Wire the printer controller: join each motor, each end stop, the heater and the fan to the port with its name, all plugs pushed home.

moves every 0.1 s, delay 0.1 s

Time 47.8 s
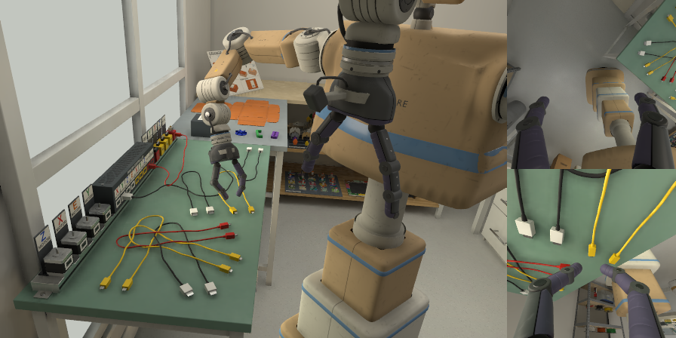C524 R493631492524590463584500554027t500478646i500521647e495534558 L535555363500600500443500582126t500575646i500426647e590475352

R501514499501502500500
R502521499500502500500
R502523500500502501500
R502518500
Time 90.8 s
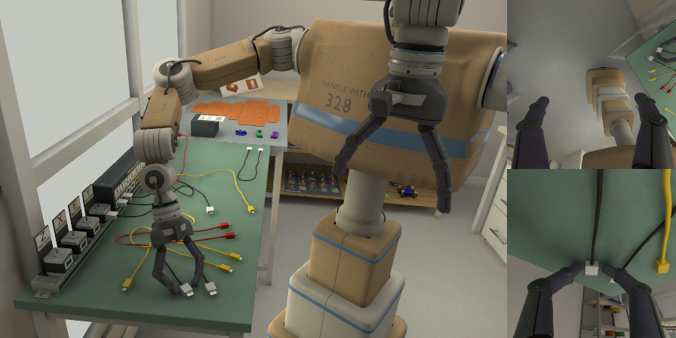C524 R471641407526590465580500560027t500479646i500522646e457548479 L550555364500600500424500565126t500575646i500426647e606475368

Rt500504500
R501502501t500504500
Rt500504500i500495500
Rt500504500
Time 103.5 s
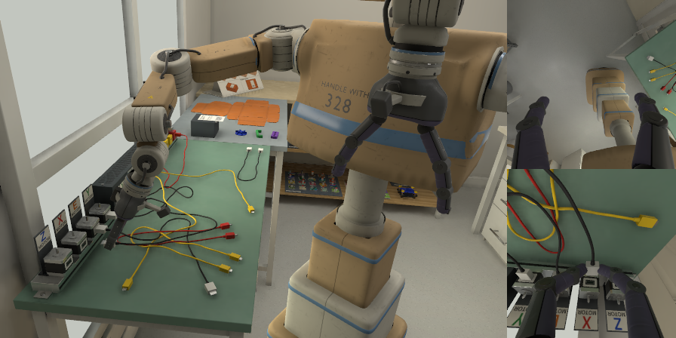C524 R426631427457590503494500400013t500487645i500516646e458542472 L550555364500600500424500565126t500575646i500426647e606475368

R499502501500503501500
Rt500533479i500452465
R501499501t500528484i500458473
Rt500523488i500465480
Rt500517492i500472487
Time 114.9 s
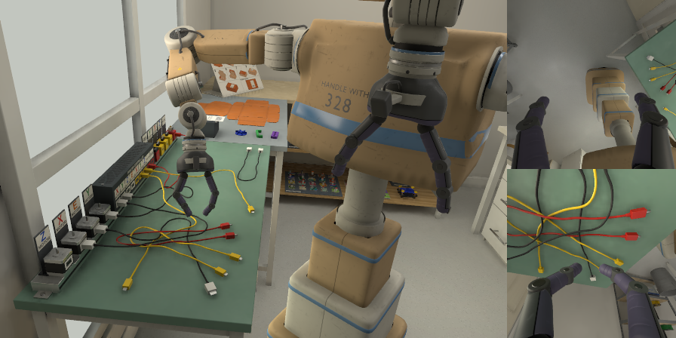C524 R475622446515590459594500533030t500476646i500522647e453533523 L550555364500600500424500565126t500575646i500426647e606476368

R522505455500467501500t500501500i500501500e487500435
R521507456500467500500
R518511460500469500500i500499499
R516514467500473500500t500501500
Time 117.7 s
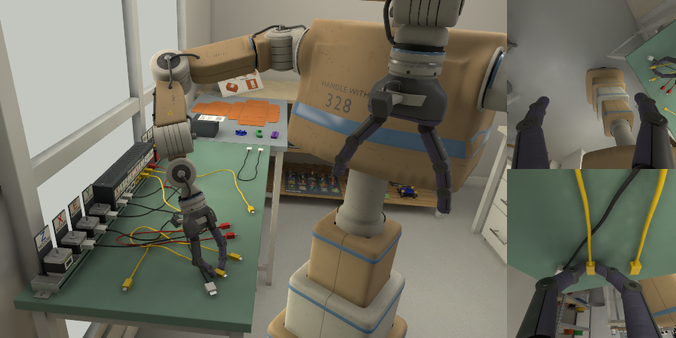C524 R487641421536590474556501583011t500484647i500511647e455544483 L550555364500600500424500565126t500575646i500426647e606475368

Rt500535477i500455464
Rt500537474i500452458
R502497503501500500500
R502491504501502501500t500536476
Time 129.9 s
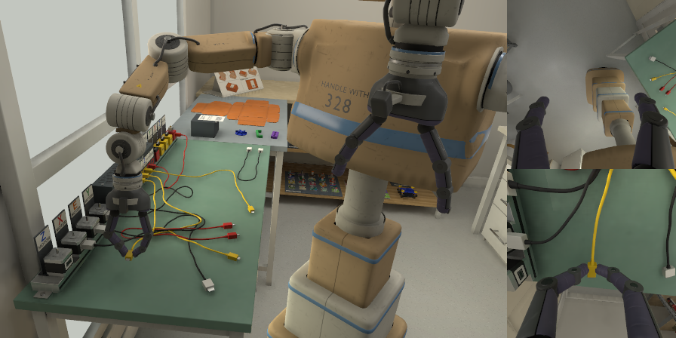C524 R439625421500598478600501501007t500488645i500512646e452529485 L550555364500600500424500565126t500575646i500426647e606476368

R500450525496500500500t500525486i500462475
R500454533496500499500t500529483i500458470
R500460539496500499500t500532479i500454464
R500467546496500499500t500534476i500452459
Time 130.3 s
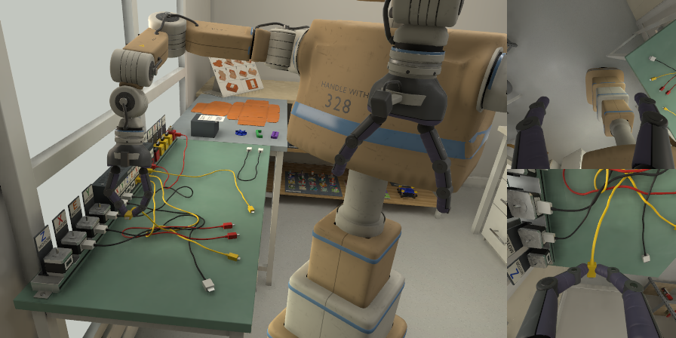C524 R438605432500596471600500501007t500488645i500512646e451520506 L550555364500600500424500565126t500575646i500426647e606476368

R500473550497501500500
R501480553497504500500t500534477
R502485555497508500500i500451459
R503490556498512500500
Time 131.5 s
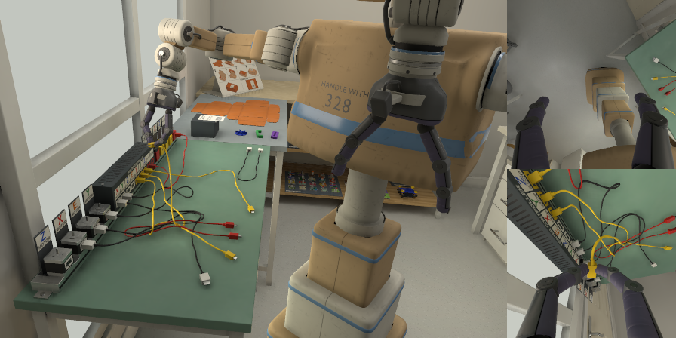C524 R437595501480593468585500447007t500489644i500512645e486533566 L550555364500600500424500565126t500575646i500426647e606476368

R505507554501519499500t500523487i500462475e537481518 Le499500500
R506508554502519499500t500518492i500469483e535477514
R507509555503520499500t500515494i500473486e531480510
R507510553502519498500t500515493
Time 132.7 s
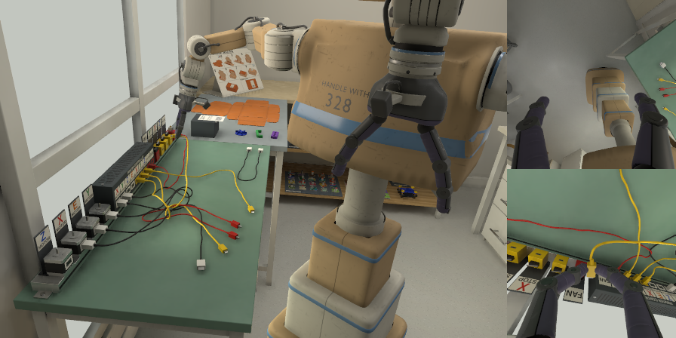C524 R441615568476597496515499401007t500488645i500512646e507528574 L550555364500600500424500565126t500575646i500426647e606476368

R502537527501517495500t500533478i500453462
R500530516501513497500t500534477i500452459
R500520508501508498500
R501509503501504499500
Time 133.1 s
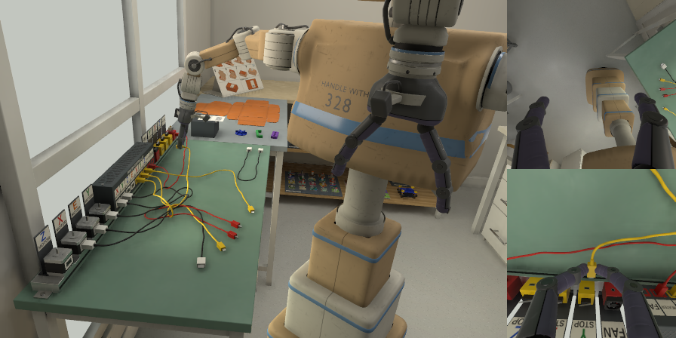C524 R441630578482598501494500400007t500489645i500512645e500534572 L550555364500600500424500565126t500575646i500426647e606476368

Rt500530482i500456467
Rt500525486i500462474
Rt500519491i500469482
Rt500515493i500474486
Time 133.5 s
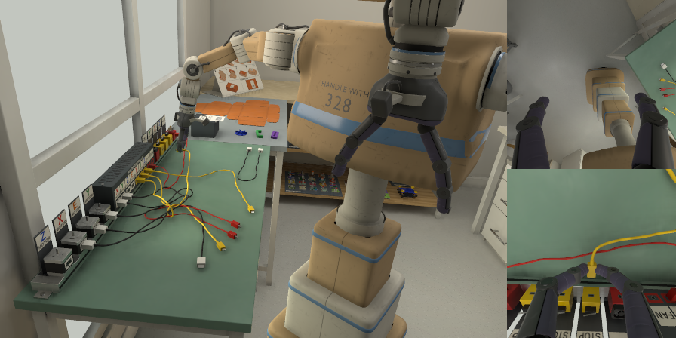C524 R441631579483599502492500400007t500488645i500512646e500535572 L550555364500600500424500565126t500575646i500426647e606476368

hold
R501498499
hold
R501498499
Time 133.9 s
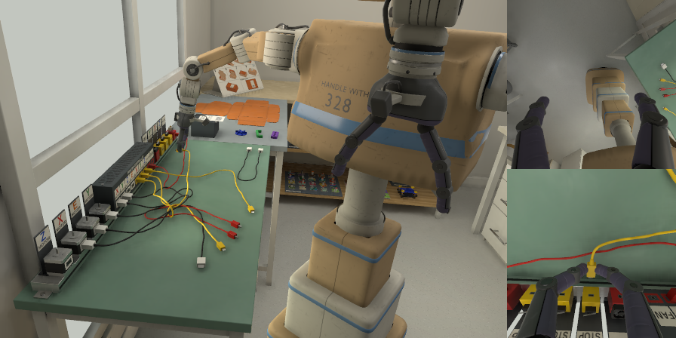C524 R441631579483599502492501400008t500487645i500512646e500535572 L550555364500600500424500565126t500575646i500426647e606476368

hold
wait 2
R491498501499500503500
R480498502499499506500
R477498503500499505500
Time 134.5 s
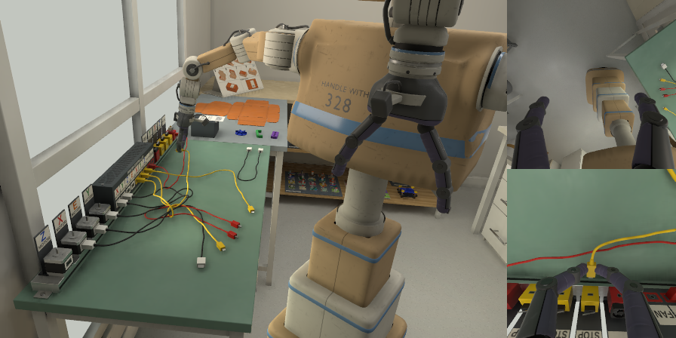C524 R438631579480598501492499400008t500487645i500512646e498536571 L550555364500600500424500565126t500575646i500426647e606476368

R481498502
R487498502
R494498501
R498498500
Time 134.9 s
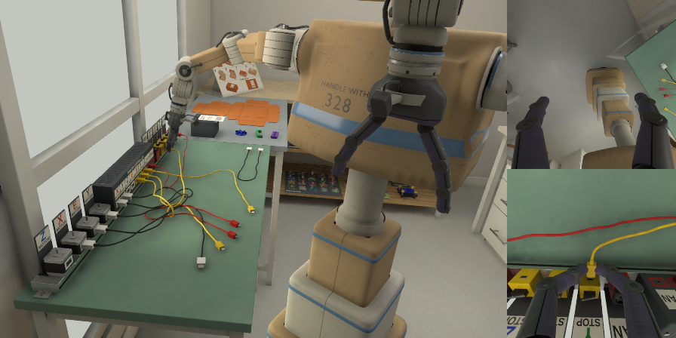C524 R430631579478597501493499400008t500487645i500512646e493536569 L550555364500600500424500565126t500575646i500426647e606476368

R499498500
R499499500
R498499500
R497499500t500519491i500471484
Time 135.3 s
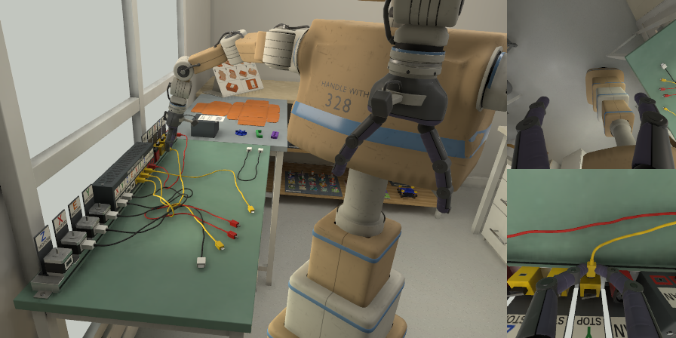C524 R429632579478597501492499400008t500487645i500512646e492536569 L550555364500600500424500565126t500575646i500426647e606476368

R496499500t500522488i500466479
R495498499t500526485i500462474
R493498499t500529482i500458469
R492499499t500532480i500455464
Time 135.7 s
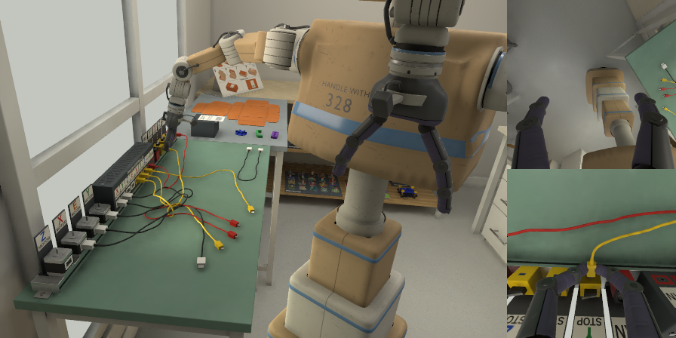C524 R428632579478598501492499400007t500488645i500512645e490536568 L550555364500600500424500565126t500575646i500426647e606476368

R491499499t500534477i500452459
R490498499
R490498498
R491498498
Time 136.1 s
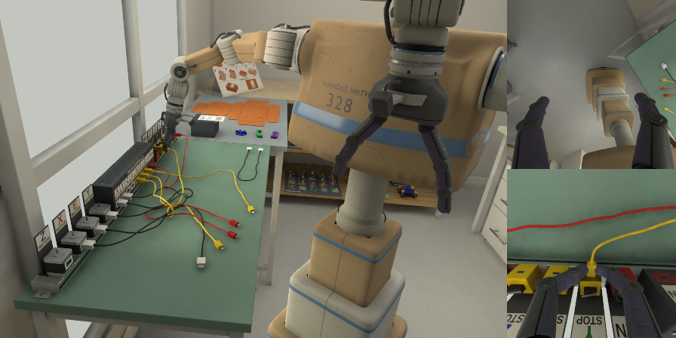C524 R427632580479598501492500400007t500488645i500512645e488537567 L550555364500600500424500565126t500575646i500426647e605476368

R491498498500500502500t500535476i500452461
hold
hold
R496498499500500501500t500519490i500471484
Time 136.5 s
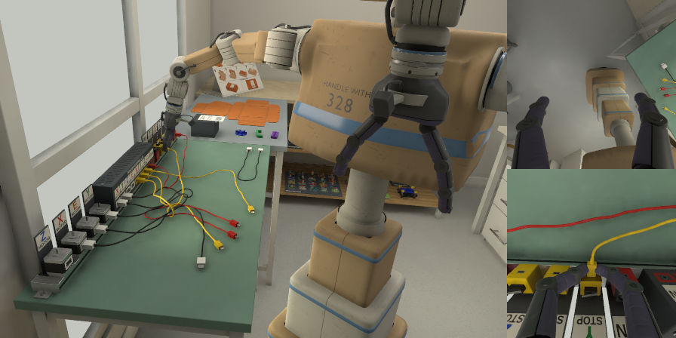C524 R427632580479598502492500400007t500489645i500512645e488537567 L550555364500600500424500565126t500575646i500426647e605476368

R501498500t500499500i500499500
R501498500t500498500i500502500
R501498499t500497500i500503500
R503495498
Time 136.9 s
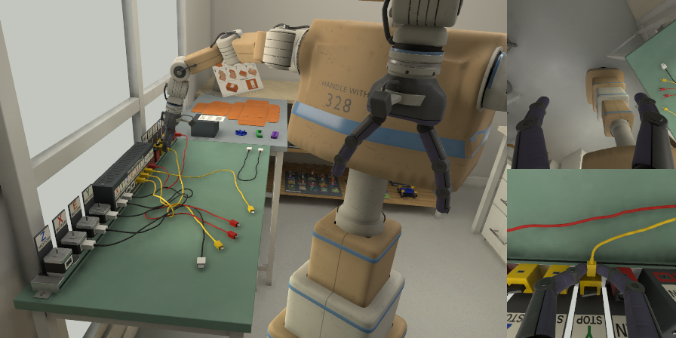C524 R427632579478598502492500400013t500485645i500514646e489536567 L550555364500600500424500565126t500575646i500426647e605476368

R506491497499499500500
R510485490499495500500i500501500e514497505
R514480481500490501500t500495500i500506500
R517481468500484503500t500492501i500508501
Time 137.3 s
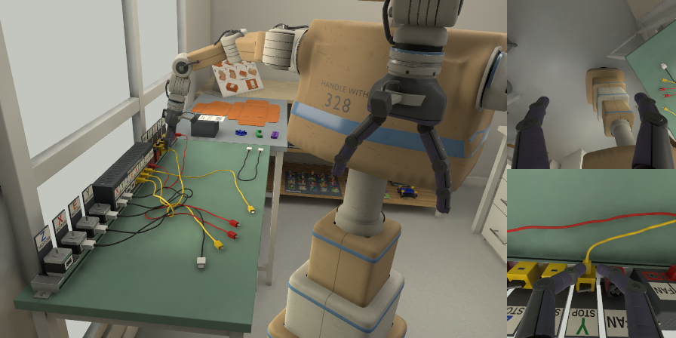C524 R430627575478597500499499400017t500483645i500516646e495534570 L550555364500600500424500565126t500575646i500426647e606476368

R518484456500479503500i500508501
R519488448499476503500
R519492445499475503500t500498500
R518495445498475503500e509502502
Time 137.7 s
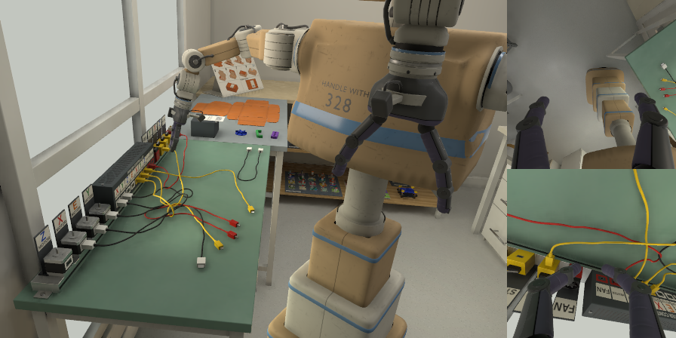C524 R439622555474596492532501405031t500476646i500524647e504531574 L550555364500600500424500565126t500575646i500426647e606476368

R517496444498475503500e505504501
R517497444497475503500e500503500
R517498444497475503500e493503498
R517498445497475502500e488504497
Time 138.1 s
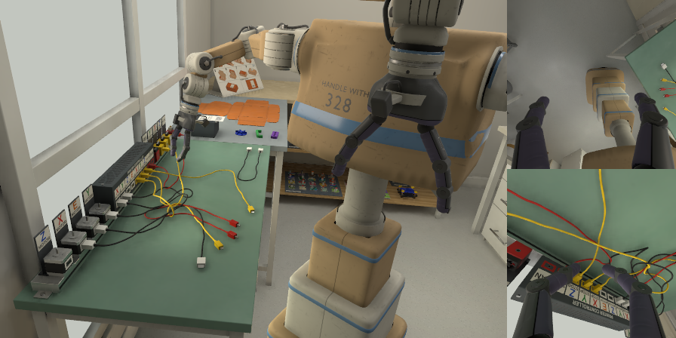C524 R446621531475595480564501423032t500475646i500524647e505533574 L550555364500600500424500565126t500575646i500426647e606476368

R517498443497474502500e483505496
R516499444497475502500
R516500445497475502500
R516499445496475501500
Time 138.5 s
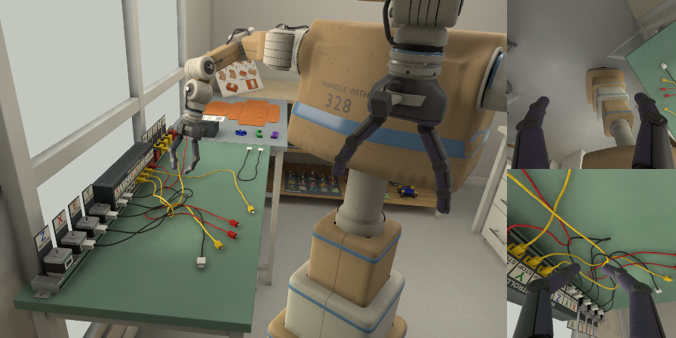C524 R454621507482593469588501452032t500475646i500524647e495534570 L550555364500600500424500565126t500575646i500426647e606476368

R516500444496475501500e462504482
R516500443496475501500e457503476
R515500445496476501500e452494468
R516501445497477501500
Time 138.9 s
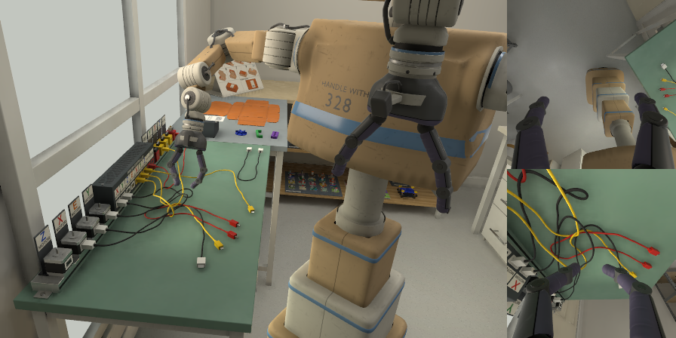C524 R461622483494591459599500487032t500475646i500524647e477534559 L550555364500600500424500565126t500575646i500426647e606476368

R516502444497480500500
R516503444497486500500
R516504443498491500500
R516505444499496500500e466503438
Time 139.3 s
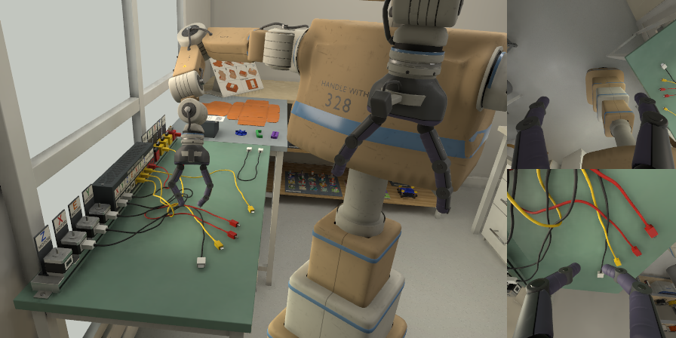C524 R469624459504590456600501509032t500475646i500524647e458532536 L550555364500600500424500565126t500575646i500426647e606476368

R516505445e474507437
R516508447
R514510452
R510509466
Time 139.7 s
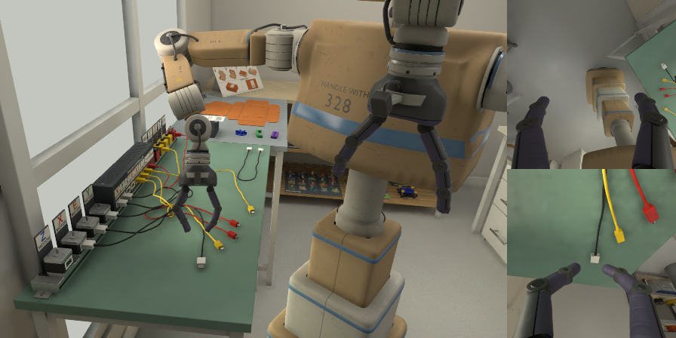C524 R475628436504590456599500510032t500475646i500524647e451535510 L550555364500600500424500565126t500575646i500426647e606476368

R507507479
R503503492
R502500498
hold
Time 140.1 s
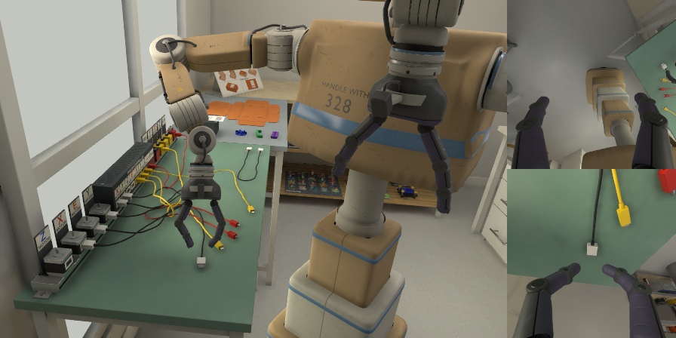C524 R477630431504590456600500510032t500475646i500524647e451537503 L550555364500600500424500565126t500575646i500426647e606476368

R501498500500499500500
hold
hold
hold
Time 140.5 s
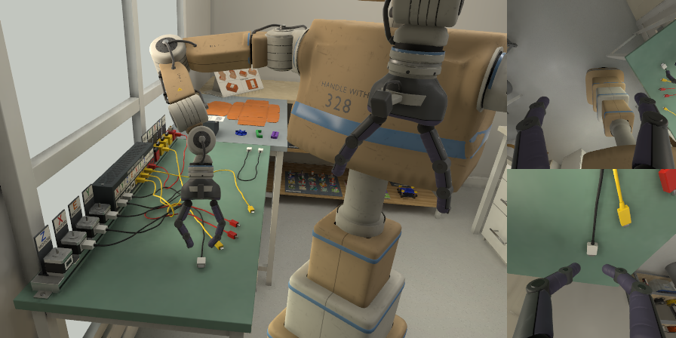C524 R477630431505590456599500511032t500475646i500524647e451537503 L550555364500600500424500565126t500575646i500426647e606476368

hold
R501499501
hold
hold
R502498501
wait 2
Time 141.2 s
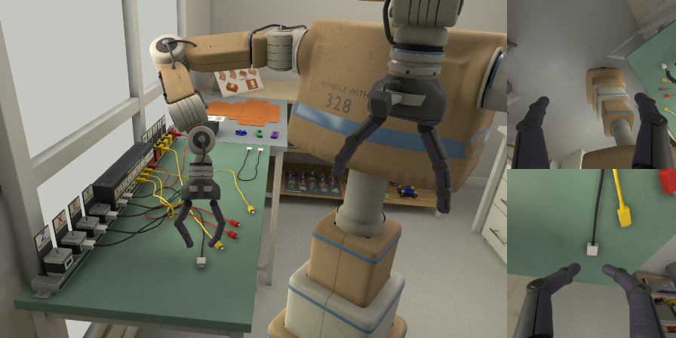C524 R477630431505590456599500511032t500475646i500524647e451537503 L550555364500600500424500565126t500575646i500426647e606476368

R501506500500501500500
R501515501500502500500
R501521501500502500500
R501523502500502500500
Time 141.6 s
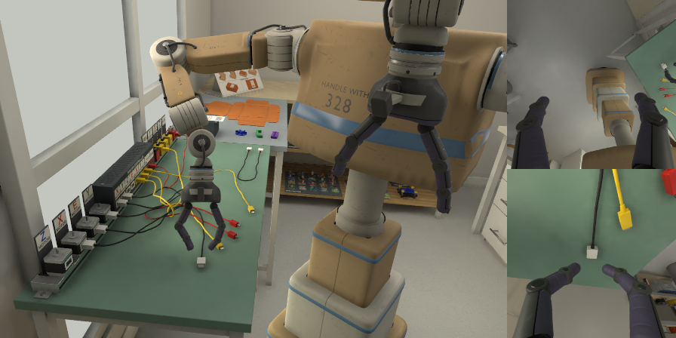C524 R477635431504590456600500509032t500475646i500524647e451541502 L550555364500600500424500565126t500575646i500426647e606476368

R501518501
R502510500t500505500i500495500
R502503500e500500495
Ri500495500
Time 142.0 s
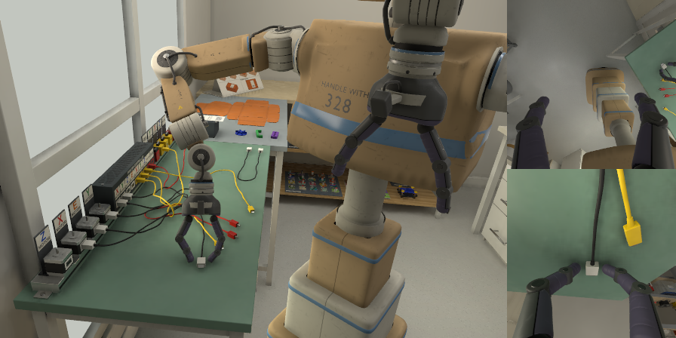C524 R477641431504590456600500508029t500477646i500522647e452544501 L550555364500600500424500565126t500575646i500426647e606476368

Rt500505500i500495500
Ri500495500
Rt500505500i500495500
Rt500505500i500495500
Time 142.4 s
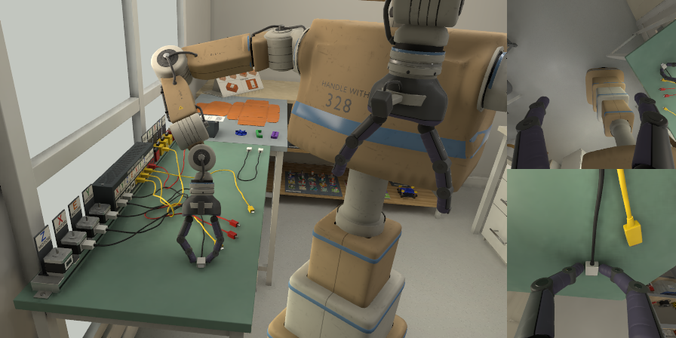C524 R477641431503590456600500508020t500481646i500517647e452544501 L550555364500600500424500565126t500575646i500426647e606476368

Rt500505500i500495500
Rt500508497i500488496
Rt500523489i500468482
Rt500535478i500453464
Rt500537475i500451459
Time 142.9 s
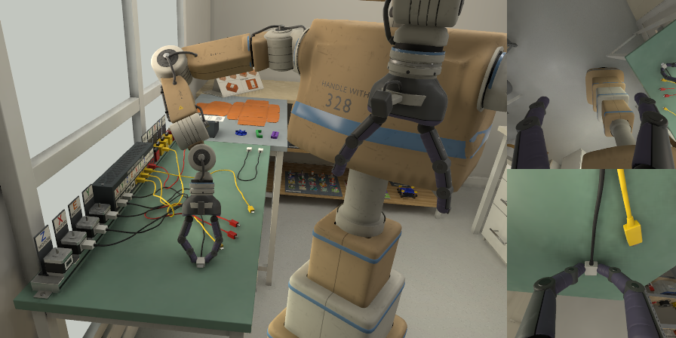C524 R477641431503590456600500508014t500484646i500514646e452544501 L550555364500600500424500565126t500575646i500426647e606476368

Ri500450459
R502496501500501500500
R501489501500502500500t500536477i500450460
R498476501500505500500t500534479i500452463
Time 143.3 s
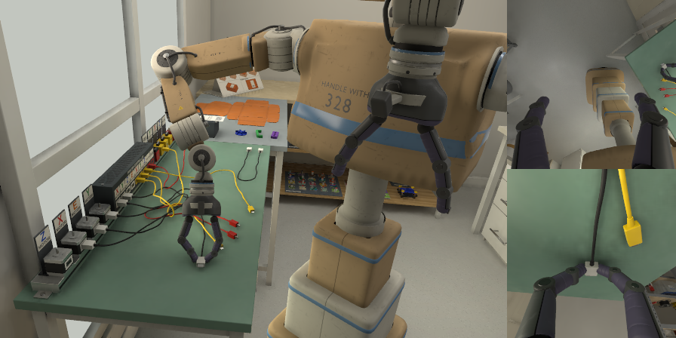C524 R477641431503590456600500507013t500486645i500515646e452543501 L550555364500600500424500565126t500575646i500426647e606476368

R496465502500510500500t500529484i500457471
R492455505500516500500t500523488i500463478
R487451509501521500500t500522489i500465480
R481452515501524500500t500526486i500460475e499469508
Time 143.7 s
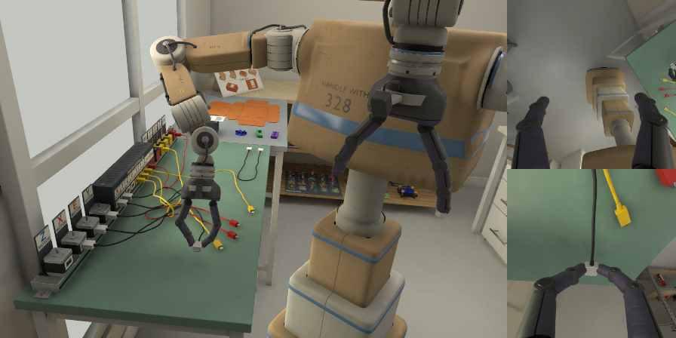C524 R474626433495590456599500489013t500485645i500515646e450534505 L550555364500600500424500565126t500575646i500426647e606476368

R476456521500525500500t500530483i500456470e500470515
R473464529500525500500t500533480i500453465
R472472536501524500500t500536477i500450459
R472481541501524500500
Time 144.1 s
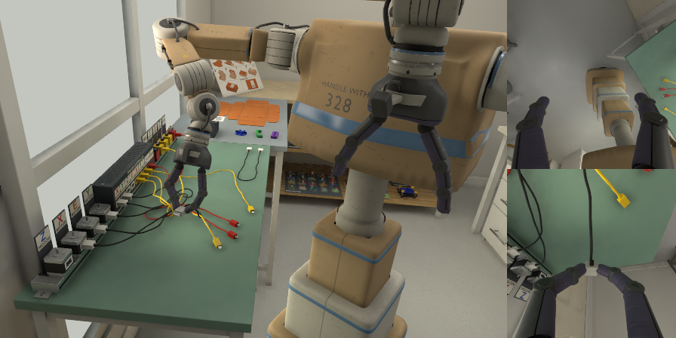C524 R463609443481590460589499455013t500485645i500514646e451524516 L550555364500600500424500565126t500575646i500426647e606475368

R472488545501524501500
R475495547501524501500
R477500548501524500500
R479505550500525500500
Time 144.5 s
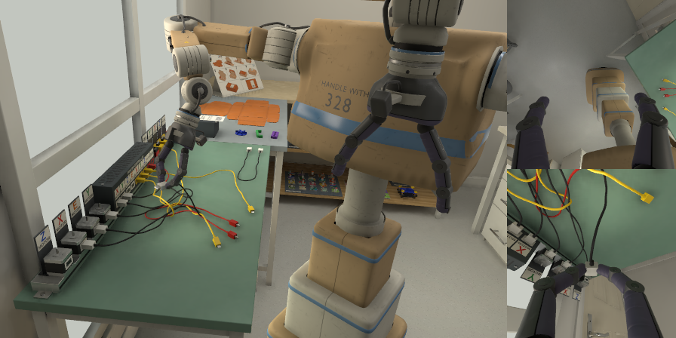C524 R450605462468590469569500427013t500485645i500514646e457526533 L550555364500600500424500565126t500575646i500426647e606476368

R482509550500525500500t500534479i500452463
R484514550501524500500t500531482i500455468
R486517548501523500500t500526487i500461476
R487523546501524501500t500520491i500468483
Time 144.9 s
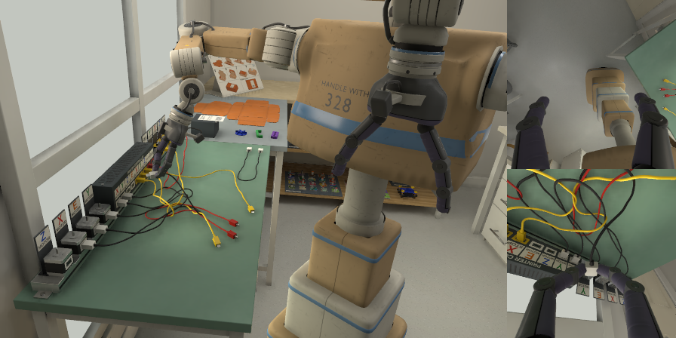C524 R440611483460590483538499408013t500485645i500514646e465531547 L550555364500600500424500565126t500575646i500426647e606476368

R488528542500524501500t500517493i500472486
R489533535500523500500t500519491i500470484
R490535527500521500500t500524488i500465479
R493528516501516501500t500528485i500461474
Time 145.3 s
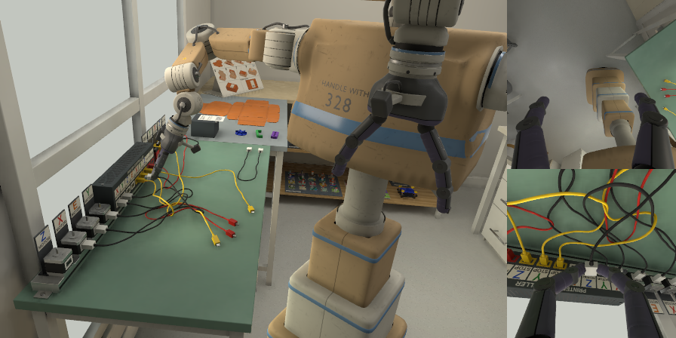C524 R434624500457590498504499400014t500484646i500514646e466532548 L550555364500600500424500565126t500575646i500426647e606476367

R496519508500511501500t500531482i500457469
R499509503t500534479i500453464
R501502501500501500500t500529484i500458472
Rt500523488i500465479
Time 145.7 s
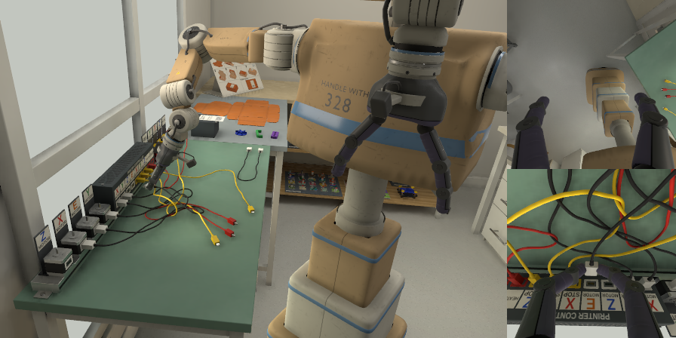C524 R432632503456590504491500400013t500485645i500514646e463533544 L550555364500600500424500565126t500575646i500426647e606476368

Rt500517493i500472486
hold
hold
hold
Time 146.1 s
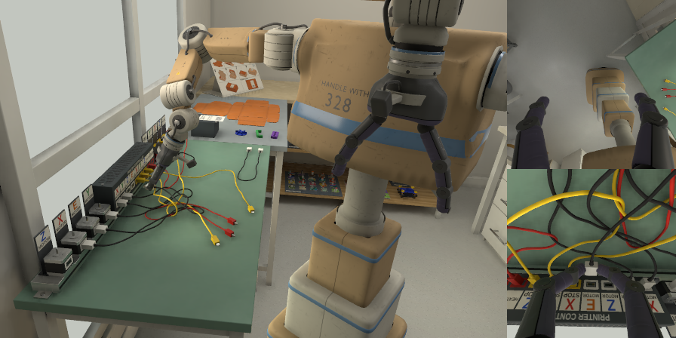C524 R432632503456590504491500400014t500484646i500514646e463533544 L550555364500600500424500565126t500575646i500426647e606476368

R502498499
hold
hold
R501498500
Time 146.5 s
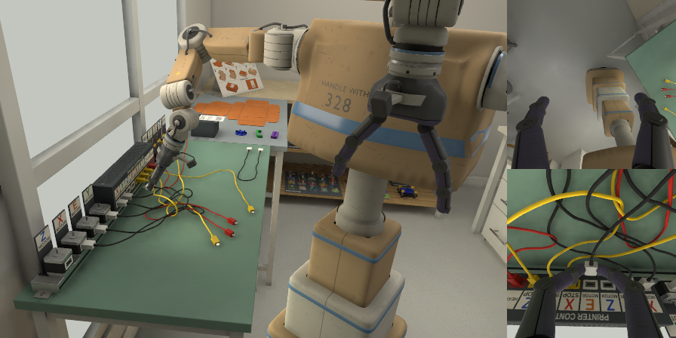C524 R432632503456590504491500400014t500484646i500514646e463533544 L550555364500600500424500565126t500575646i500426647e606476368

hold
R497497500
R490496501500499502500
R485496502
R486497503
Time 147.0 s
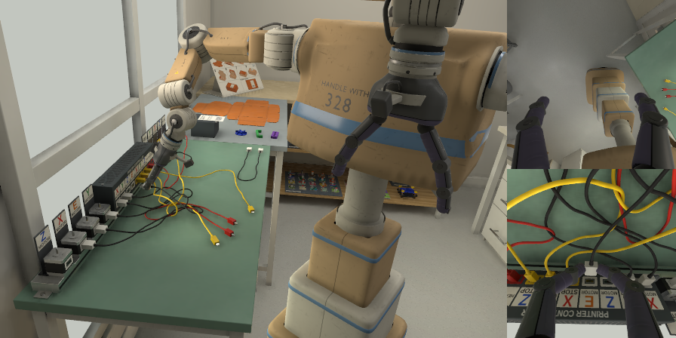C524 R428631503455589503492500400014t500484646i500514646e463533544 L550555364500600500424500565126t500575646i500426647e606476368

R489498502
R493498501
R497498500
R499498500
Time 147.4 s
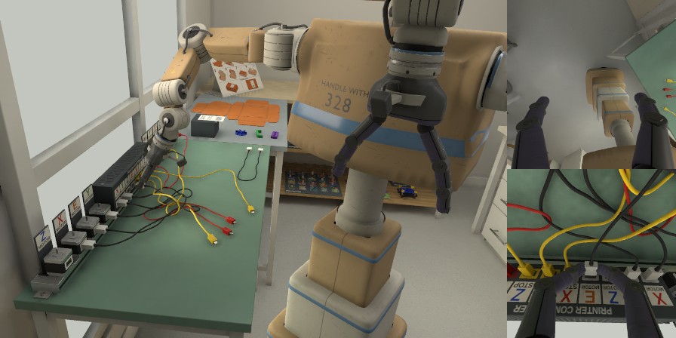C524 R424631504455589503492500400014t500484646i500514646e463532544 L550555364500600500424500565126t500575646i500426647e606476368

R499498501
R498499501
R498499501
R497499501t500523489i500468482
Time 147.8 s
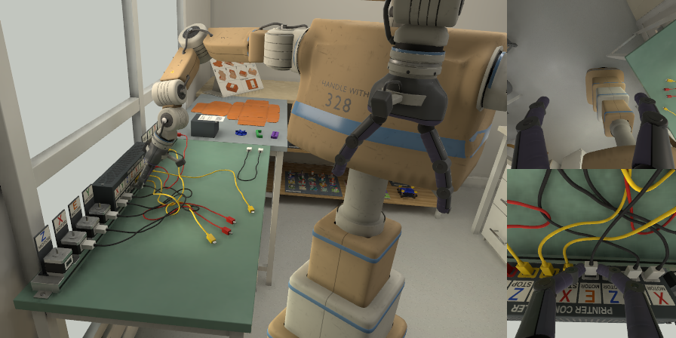C524 R423631504455589503492500400014t500484646i500514646e463532544 L550555364500600500424500565126t500575646i500426647e606476368

R495499501t500526486i500463477
R493498501t500530483i500459472
R492498501t500532481i500455467
R490499502t500535478i500451462
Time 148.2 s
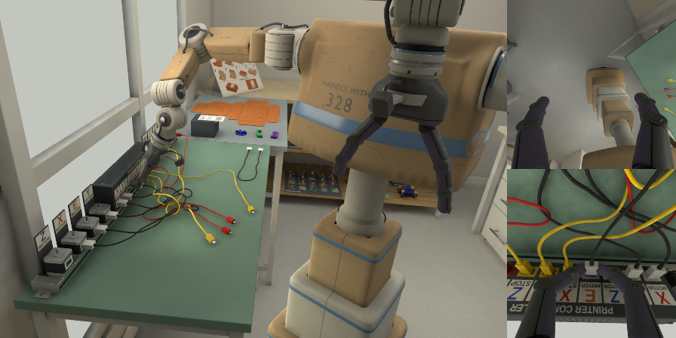C524 R422631504455589503492500400013t500485645i500514646e463532544 L550555364500600500424500565126t500575646i500426647e606476368

R489499502t500536477i500450460
R488499502t500536476
R487499502
hold
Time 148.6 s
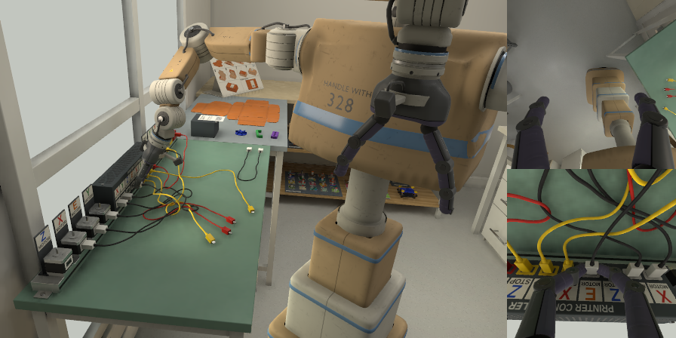C524 R421631504455589503492500400012t500486644i500515646e463532544 L551555364500600500424500565126t500575646i500426647e605476368

hold
hold
R491501502
R490501503
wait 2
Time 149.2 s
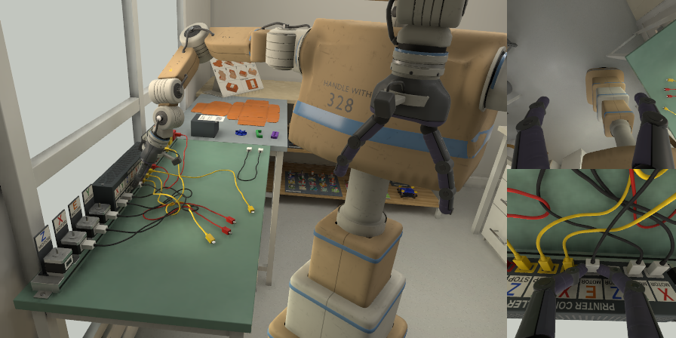C524 R421631504456590503493500400012t500486644i500515646e463532544 L551555364500600500424500565126t500575646i500426647e605476368

hold
R495499501t500531482i500454468
R502497500500500500500t500522489i500465481
R502497500t500508497i500487495
